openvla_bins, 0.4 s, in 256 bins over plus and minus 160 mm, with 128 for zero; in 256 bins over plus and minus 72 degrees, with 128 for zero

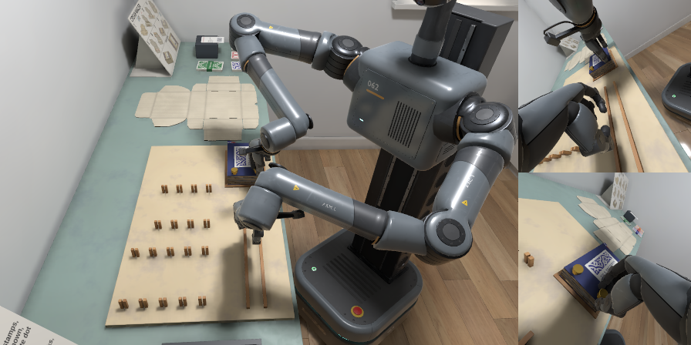R -5 -12 1155, -3 76 65, -26 -64 72, 17, tips 17 30 124, 25 64 125, 6 64 124, -13 40 66. L -15 150 955, -2 75 66, 28 64 -72, 12, tips 17 -26 107, 26 -67 109, 6 -44 74, -13 -40 67. Base. Camera 814, 3 -76 -65

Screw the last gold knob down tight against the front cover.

127 127 128 127 163 158 2 129 136 125 128 125 127 128 125 126 128 128 126 128 128 128 128 128 128 33 128 128 128 128 128 128 128 128 128 128 128 128 128 128 128
